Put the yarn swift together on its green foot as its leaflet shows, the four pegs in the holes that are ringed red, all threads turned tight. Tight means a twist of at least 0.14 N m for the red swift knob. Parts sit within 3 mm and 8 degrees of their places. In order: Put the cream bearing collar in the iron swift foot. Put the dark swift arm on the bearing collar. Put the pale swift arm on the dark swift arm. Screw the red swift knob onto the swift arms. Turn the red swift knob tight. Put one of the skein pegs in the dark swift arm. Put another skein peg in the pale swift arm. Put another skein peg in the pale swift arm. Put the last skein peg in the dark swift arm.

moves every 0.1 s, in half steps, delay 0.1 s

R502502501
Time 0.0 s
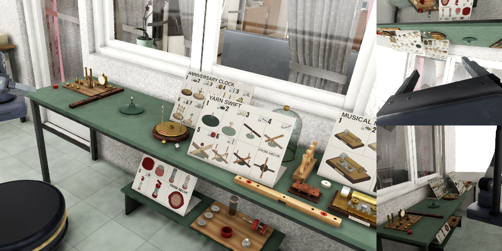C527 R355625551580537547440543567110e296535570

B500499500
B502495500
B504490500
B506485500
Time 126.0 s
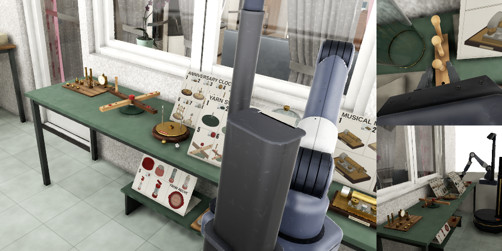C527 R642683549524581553591500459036e614558485

R504516508
hold
hold
hold
hold
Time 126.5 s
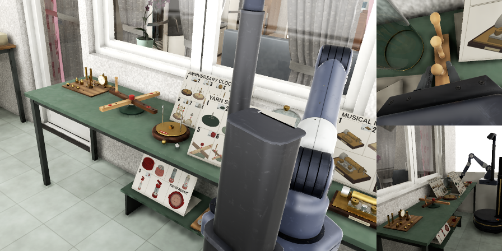C527 R643686551524581554591500459036e615562488

hold
hold
R501500496
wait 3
R500500500500500500464
hold
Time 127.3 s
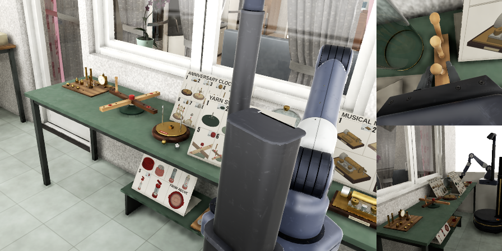C527 R643686551524581554591500459036e615562488

hold
hold
hold
hold
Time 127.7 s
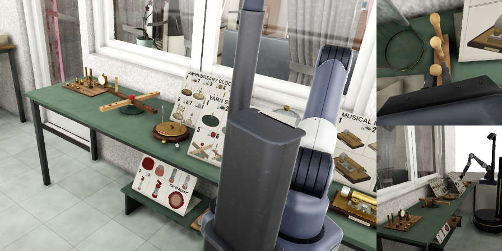C527 R643686551524581554591500459013e615562488

R500490497
R500470497
R500442497
R500412497503500500500
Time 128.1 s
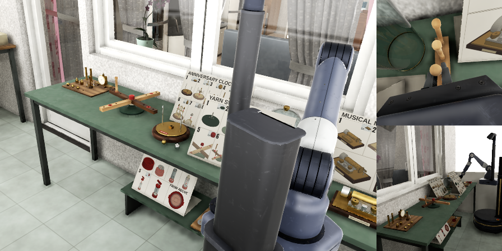C527 R643681551524581554591500459013e615560486

R500390500507500498500
R500380500512500494500
R497376498513498493500
R492376494516498492500
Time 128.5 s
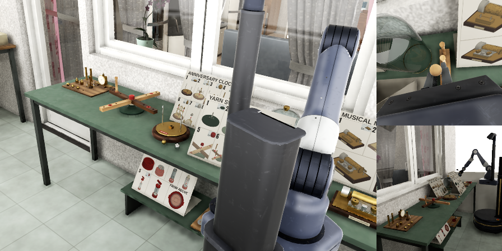C527 R643657551526577559591500459013e609546474

R478384486515496494500
R458396475511494496500
R434428464504490498500
R406468452497484500500
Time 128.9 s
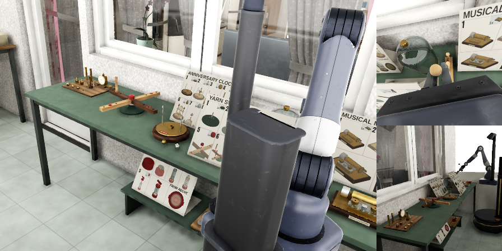C527 R636633547527570566593500462013e600534456

R387496452492480504500
R376504464492476504500
R370504485492472504500
R368504503493470502500
